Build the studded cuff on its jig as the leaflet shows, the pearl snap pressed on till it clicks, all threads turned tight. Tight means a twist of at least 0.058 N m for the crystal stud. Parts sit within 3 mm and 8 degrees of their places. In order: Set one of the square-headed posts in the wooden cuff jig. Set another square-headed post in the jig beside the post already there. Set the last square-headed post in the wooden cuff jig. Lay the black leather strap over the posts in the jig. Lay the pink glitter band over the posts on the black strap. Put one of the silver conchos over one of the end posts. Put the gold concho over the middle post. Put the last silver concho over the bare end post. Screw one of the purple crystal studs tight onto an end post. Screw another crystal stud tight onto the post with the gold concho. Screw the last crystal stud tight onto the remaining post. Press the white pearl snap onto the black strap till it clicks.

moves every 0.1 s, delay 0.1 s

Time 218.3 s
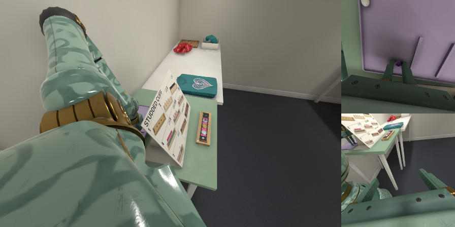C544 R571624208498543590600496504110e520583110 L455639347499600500532500595021e432515345 E560545

L500499500500500500478
hold
hold
hold
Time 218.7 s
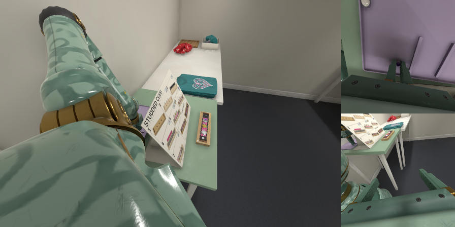C544 R571624208498543590600496504110e520583110 L455639347499600500532500595012e432515345 E560545

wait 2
L500490500500499500500
L502480503501497499500
L511478515503488498500
L520481529505478497500
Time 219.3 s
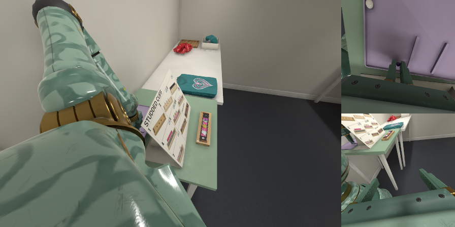C544 R571624208498543590600496504110e520583110 L456633348500600501528499596012e432511344 E560545

L524487543506471495500
L526491554507467493500
L524492560507465491500e497513504
L521491564507465490500e495516504
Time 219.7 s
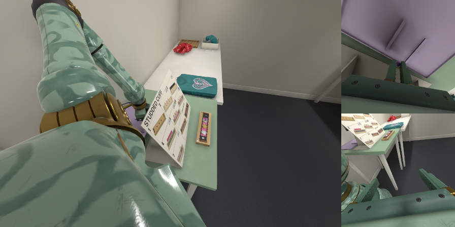C544 R571624208498543590600496504110e520583110 L467628367506599511483490598012e433509344 E560545

L515490566506465489500
L509489566505467489500
L504488560505471489500
L499489550504476491500
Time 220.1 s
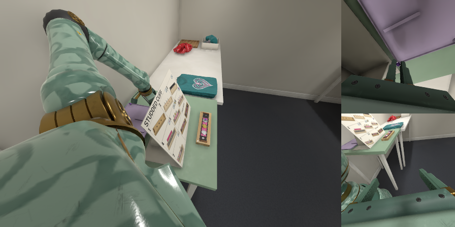C544 R571624208498543590600496504110e520583110 L474624395513596523435490576012e432517346 E560545

L496491539503481493500
L496493530503486494500
L495493526502488494500
L495493525501489494500
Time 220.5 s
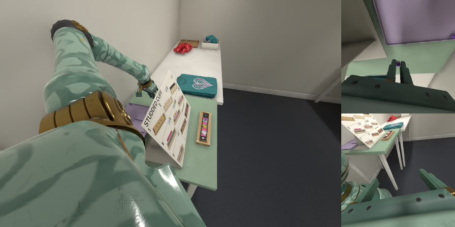C544 R571624208498543590600496504110e520583110 L473620411516594531417496556012e433522348 E560545

L495493524501489495500
L496494521502490496500
L497496513501494498500
hold
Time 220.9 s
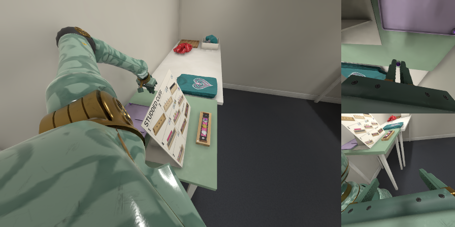C544 R571624208498543590600496504110e520583110 L471617421518592534409502542012e433526348 E560545

hold
L500500500501500500500
hold
hold
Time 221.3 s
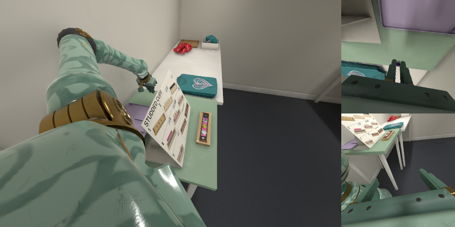C544 R571624208498543590600496504110e520583110 L471617421518592535409502542012e433527349 E560545

hold
L500499500
L500498501500501500500
L500497502500502501500
L499496503500503501500e497505499
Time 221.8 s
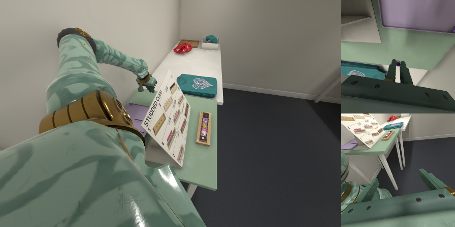C544 R571624208498543590600496504110e520583110 L471617421518592535409502542012e433526349 E560545

L500495505500504502500e497507499
L501494506500505502500e498508500
L501493506499506502500e498510500
L502491506499507502500e499511501
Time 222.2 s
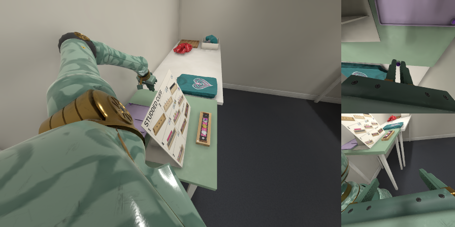C544 R571624208498543590600496504110e520583110 L471615424518593533413500548012e432529349 E560545

L503490507500508503500e499513501
L505488507500509504500
L507486508500510503500
L508485507499511503500
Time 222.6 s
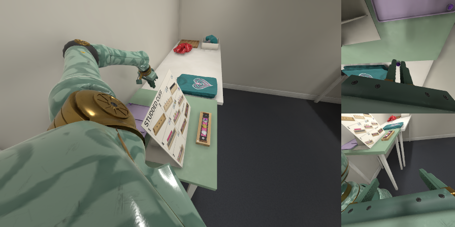C544 R571624208498543590600496504110e520583110 L473610427518594530420496559012e432534349 E560545

L509483507499512504500
L509480508500512504500
L509477508500512504500
L509474507500513504500
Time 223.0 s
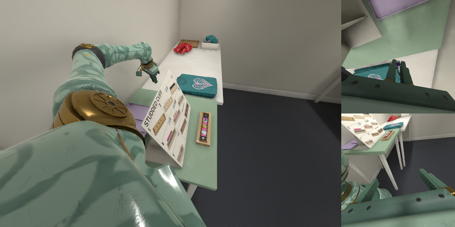C544 R571624208498543590600496504110e520583110 L477602430518595526432493573012e436537351 E560545

L508472506501514504500e512505506
L507470506501513504500e512502506
Re500501500 L505468506502512504500e513493505
L504467505502512504500e511490505
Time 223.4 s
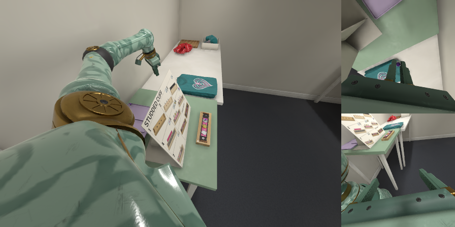C544 R571624208498543590600496504110e521583110 L481590432517596523448489585012e441540353 E560545

L502462505502513505500e512488505
L499462504502512504500e511488505
L498469502502509504500e508490503
Re500501500 L497474501502507503500e506490502
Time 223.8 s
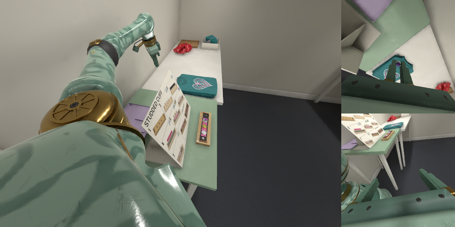C544 R571625208498543590600496504110e520583111 L481576434516596523465484592012e446536355 E560545

L497477501502506503500
L497480501501505502500
L497486500501504502500
L498492500
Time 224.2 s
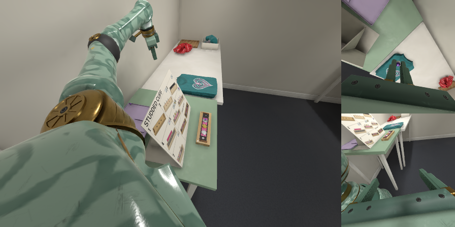C544 R571624208498543590600496504110e520583110 L480567434514596523473481595012e448532355 E560545

L499496500500501500500
hold
hold
hold
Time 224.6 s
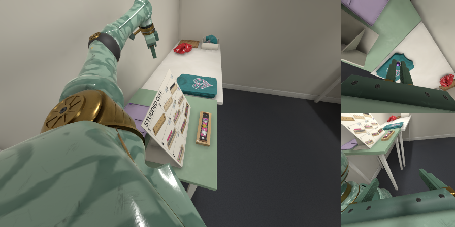C544 R571624208498543590600496504110e520583110 L479565434514596523475481595012e449531355 E560545

L507499493499496500500
L515499486498492499500
L518499484498490498500
L517499484497490498500
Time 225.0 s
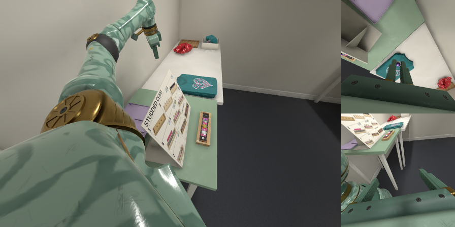C544 R571624208498543590600496504110e520583110 L484565431513596523468482593012e447532355 E560545

L517499484497491498500
L518499484497491498500
L518498484497490498500
L518498484497490498500
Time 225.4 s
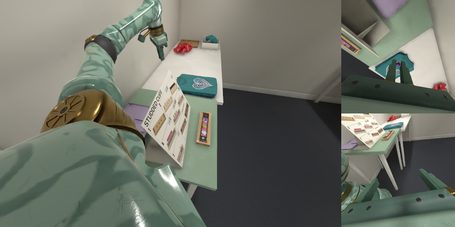C544 R571624208498543590600496504110e520583110 L491565424512597521454487588012e445532355 E560545

L518499483497490498500
L519501482497489499500
L524503478497486498500
L531506472496482497500
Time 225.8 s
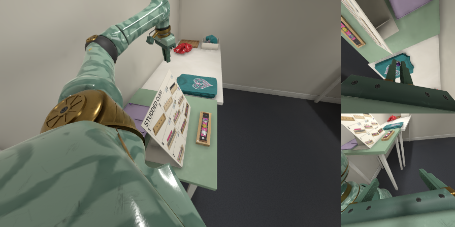C544 R571624208498543590600496504110e520583110 L499565416511598519439491579012e446533355 E560545

Re501500500 L537509466494477497500e508495502
L541513461493473497500
L543516458493471497500
L542522458493470497500
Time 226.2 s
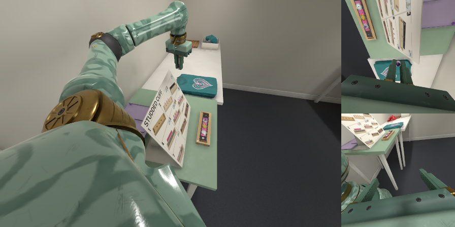C544 R571624208498543590600496504110e520583110 L515569401508598516415499552012e449531356 E560545

L540528459494469497500
L537533461494469497500
L534537462494469498500
L532540464494469498500e525500503
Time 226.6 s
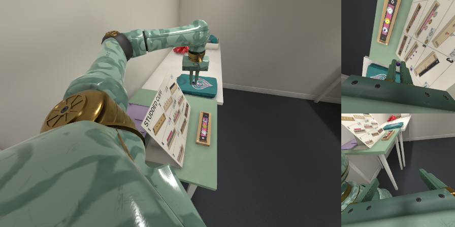C544 R571624208498543590600496504110e520583110 L532582383505599510400504508012e458530357 E560545

L529545466495469499500e527501502
L526548469495470499500
L523552471496470499500
L520554474496471500500
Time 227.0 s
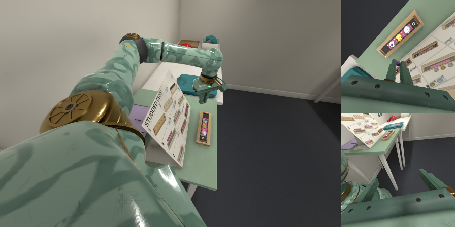C544 R571625208498543590600497504110e520583111 L544603369502600505407503463012e471532358 E560545

L515553479496474500500
L510549484497477500500
L505540491499484500500
L503529496500491499500
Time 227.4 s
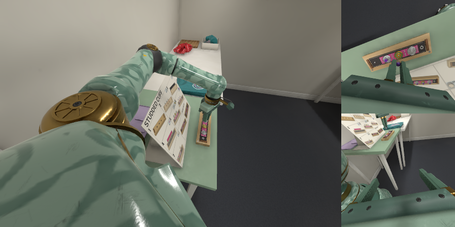C544 R571625208498543590600496504110e520583111 L549625360499600500427499432012e483539357 E560545

L501516499500496499500
hold
hold
hold
L500500500
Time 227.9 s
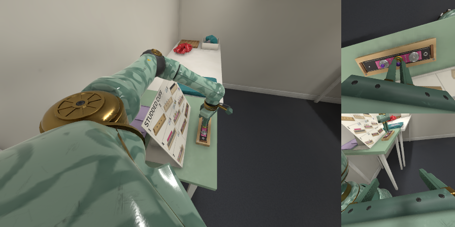C544 R571625208498543590600496504110e520583111 L550630360500600500431500428012e485543357 E560545

L499502500
L499503500
L499504500
L500504500
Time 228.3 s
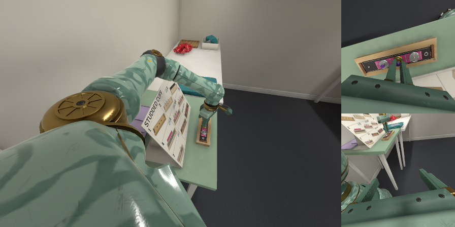C544 R571625208498543590600496504110e520583111 L550631360500600500430500428012e485544357 E560545

L500504500
L500503500
L500500500
L499500500
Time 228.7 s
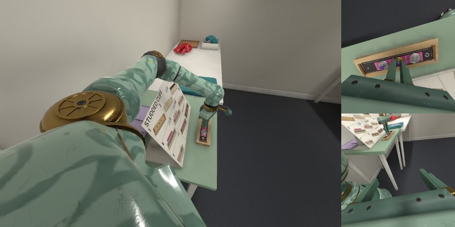C544 R571625208498543590600496504110e521583111 L550633360500600500430500428012e486544357 E560545

hold
hold
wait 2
L499500500500501500500
L499500500500518500500
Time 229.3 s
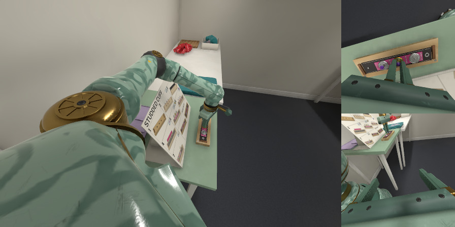C544 R571625208498543590600496504110e520583111 L550633360500600500430500428012e485544357 E560545

L499501500500540500500
L499501500500551500500
L499502500500554501500
L499502500501554501500
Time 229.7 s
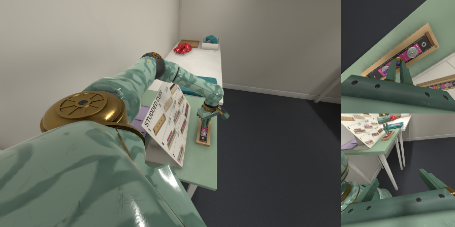C544 R571625208498543590600496504110e520583111 L550633360501600500405501469012e484546357 E560545

L499501501501554500500
L499502501500554500500
L499502501500554501500
L499501501501555501500
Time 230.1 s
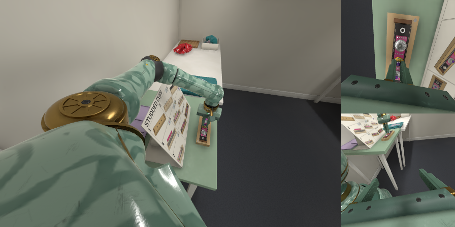C544 R571625208498543590600496504110e520583111 L550633360501600500412500548012e483548357 E560545

L499501501501555500500
L499502501501555500500
L498501501501554500500
L499501501501554501500
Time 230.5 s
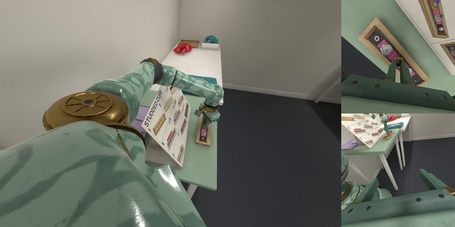C544 R571625208498543590600496504110e521583111 L550633360501600500475500597012e483551356 E560545

L499501501501555501500
L499501501501555500500
L499501501501554500500
L499501502501554500500
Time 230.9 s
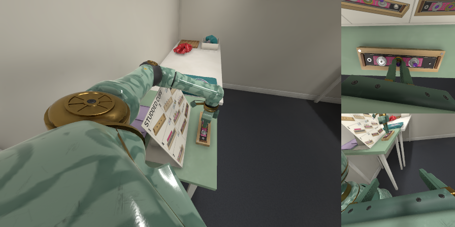C544 R571625208498543590600496504110e520583111 L550633360501600500554500584012e481553356 E560545

L499500502501554500500
L499500502501554500500
L499500502502554500500
L499500501502554500500
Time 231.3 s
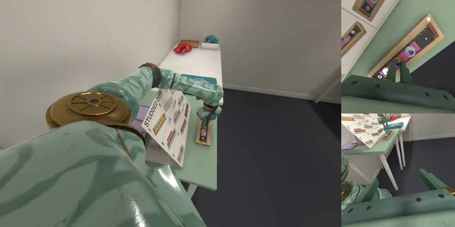C544 R571625208498543590600496504110e520583111 L550633360501600500598499519012e481555356 E560545

L499500501501554500500
L500500501501554500500
L500501502501554500500
L499500501501554500500
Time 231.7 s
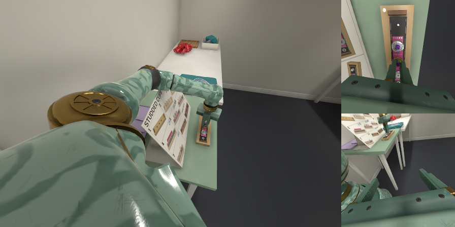C544 R571625208498543590600496504110e520583111 L550633359501600500581499441012e480557355 E560545

L499500501501554500500
L500501501501553500500
L500501501501552500500
L499501501501536500500
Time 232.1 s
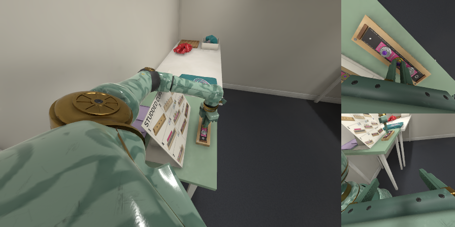C544 R571625208498543590600496504110e520583111 L550633360501600500512500401012e480559355 E560545

L499501501500514500500
hold
hold
hold
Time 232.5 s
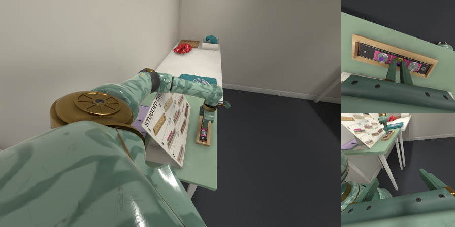C544 R571625208498543590600496504110e520583111 L550633360501600499480500402012e479559355 E560545

Le503492502
Le505487503
Le505485503
Le506485503
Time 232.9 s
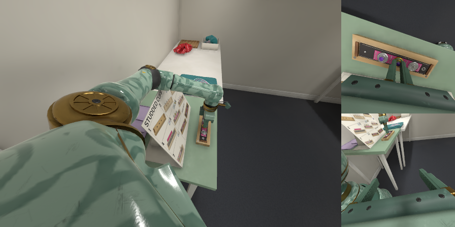C544 R571625208498543590600496504110e521583111 L550633360501600500480500402012e480556356 E560545

Le507485502
Le507485502
hold
hold
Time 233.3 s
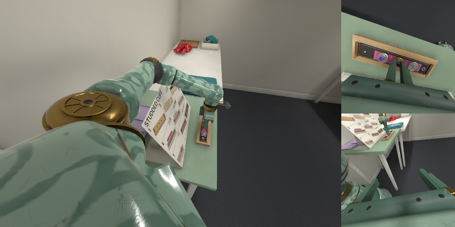C544 R571624208498542590600496504110e520583111 L550633360501600500480500402012e483550357 E560545

hold
hold
L499501500500500500510
L499501500500500500508
L500499500500487500500
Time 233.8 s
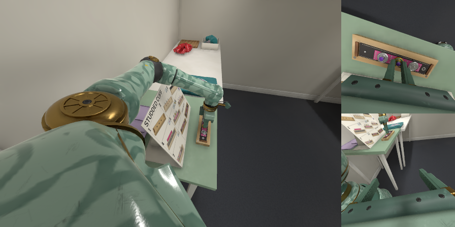C544 R571624208498543590600496504110e520583111 L549633360501600500480500402022e483549357 E560545

L500498500500465501500
L500499500500450501500
L500500500500446500500
L500500500499445500500
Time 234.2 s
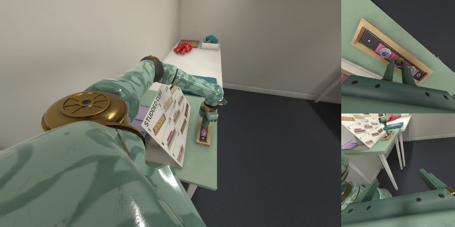C544 R571624208498543590600496504110e520583110 L550633360500600500524500403020e483548357 E560545

L500500500499444500500
L500499499499445501500
L500499499500445501500
L500500500500445501500
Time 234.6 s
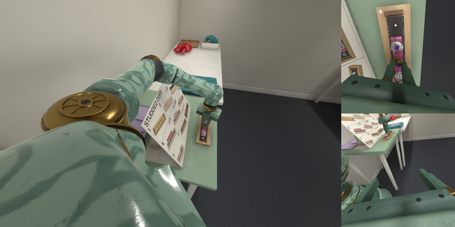C544 R571624208498543590600496504110e520583110 L550633360500600499588499452020e483548357 E560545

L500500500499445500500
L500500500499444500500
L499500500500445501500
L500499500500446501500
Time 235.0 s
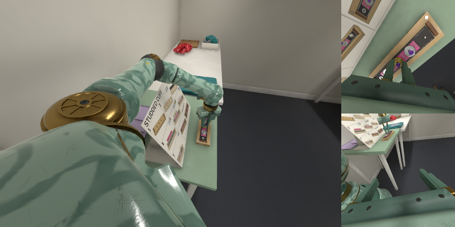C544 R571624208498543590600496504110e520583110 L550633360501600499594500533020e484547357 E560545

L500499500500445500500
L500500500499445500500
L500500500499445500500
L500499499499444501500
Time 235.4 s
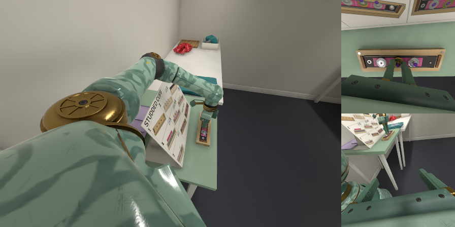C544 R571624208498543590600496504110e520583110 L550633360501600500541500591020e484546357 E560545

L499499499499445501500
L500500500500445500500
L500500500500446500500
L500499500499446500500
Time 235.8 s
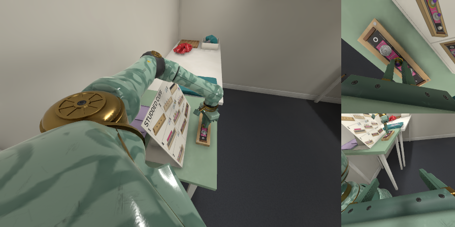C544 R571624208498543590600496504110e520583110 L550633360501600500459500591020e485544357 E560545

L500499499499445500500
L499500499499445501500
L500500500499445501500
L500500500500445500500
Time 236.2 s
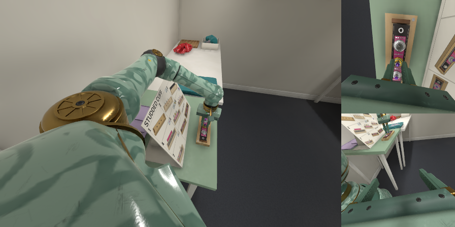C544 R571624208498543590600496504110e520583110 L550633360501600500405501532020e486543357 E560545

L499500500500445500500
L499499500499445500500
L500499500499445500500
L500500500500457501480
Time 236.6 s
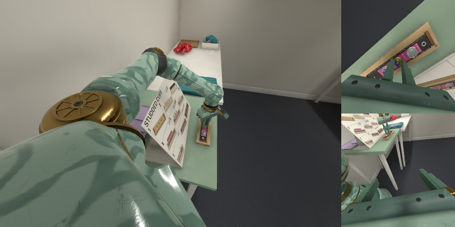C544 R571624208498543590600496504110e520583110 L550633360501600500412501452020e486541356 E560545

L500500500500479500500
hold
L500500500500500500500
hold
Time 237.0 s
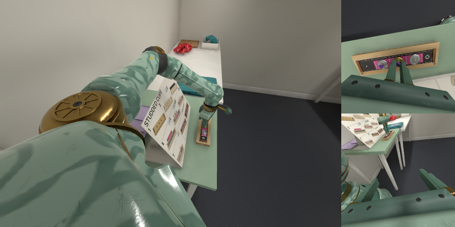C544 R571624208498543590600496504110e520583110 L550633360501600500438500422012e487541356 E560545

L500501500
L500502500
L500503500
hold
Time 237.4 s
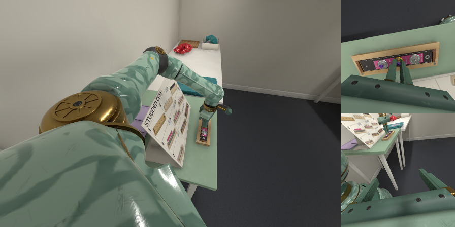C544 R571624208498543590600496504110e521583111 L550633360500600500438500422012e487541356 E560545

L499502500
L499502500500513500500
L499502500500535500500
L500502500501550499500
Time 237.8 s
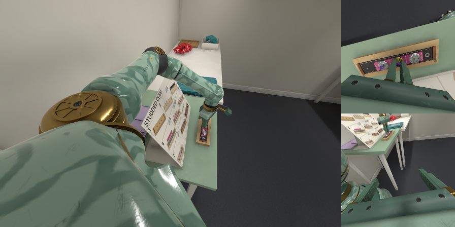C544 R571624208498543590600496504110e520583111 L550633360500600500427500431012e487541356 E560545

L499502500501555499500
L499502500500556500500
L499502500500556500500
L499502500501556500500
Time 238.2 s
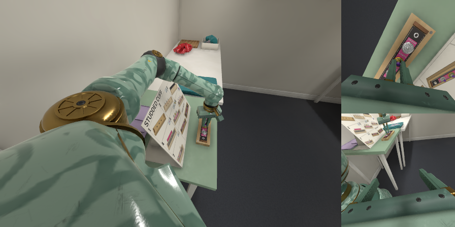C544 R571624208498543590600496504110e520583111 L550633360501600500400501506012e485544357 E560545

L499502499501556500500
L499502500501556500500
L499502500500556500500
L498502500500556500500
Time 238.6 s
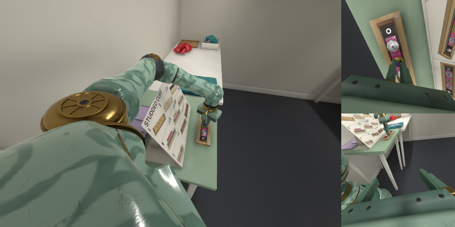C544 R571624208498543590600496504110e520583111 L550633360501600500437501578012e484547357 E560545

L498501500501557500500
L498501500501556500500
L498501501501556500500
L498501501501556500500
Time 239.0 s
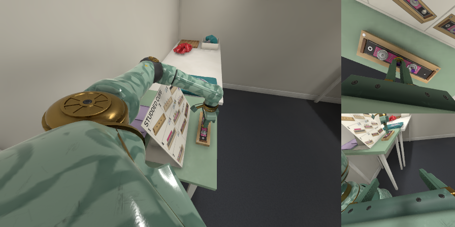C544 R571624208498543590600497504110e520583110 L550633359501600499516501599012e483549357 E560545

L498501501501555500500
L498501501501556500500
L498501501501556500500
L498501502502556500500
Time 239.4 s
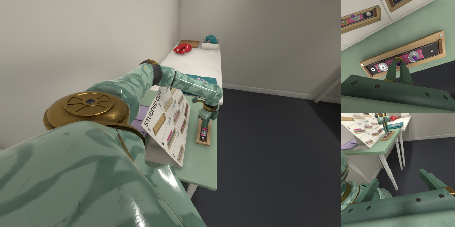C544 R571624208498543590600496504110e520583111 L550633359501600498584500555012e482552356 E560545

L499501502502555500500
L499501502501556500500
L499501502501556500500
L499501502502555499500
